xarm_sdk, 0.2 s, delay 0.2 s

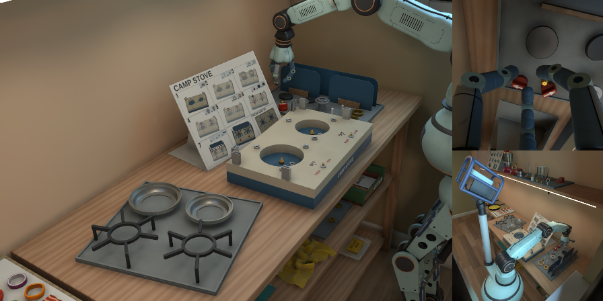R 693 -43 920, 10 -3 -99, -94 34 -11, 28, tips 0 -22 147, 19 11 147, -19 11 146. Base. Camera -267 1684 1714, 51 -71 -49, -82 -56 -4
arm.set_servo_cartesian([692.6, -42.5, 919.7, -173.9, 0.6, -109.8])
arm.set_gripper_position(169)
arm.move_thumb(0.0, -22.3, 146.6)
arm.move_index(19.1, 10.8, 146.5)
arm.move_middle(-19.3, 10.8, 146.4)
base.move(0.0, 0.0, 0.0)

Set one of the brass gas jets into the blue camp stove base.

arm.set_servo_cartesian([658.4, -18.3, 916.8, -178.6, 0.7, -131.5])
arm.set_gripper_position(170)
arm.move_thumb(0.0, -22.5, 147.1)
arm.move_index(19.1, 11.6, 147.1)
arm.move_middle(-19.3, 11.6, 146.9)
base.move(-0.2, 0.3, 0.0)
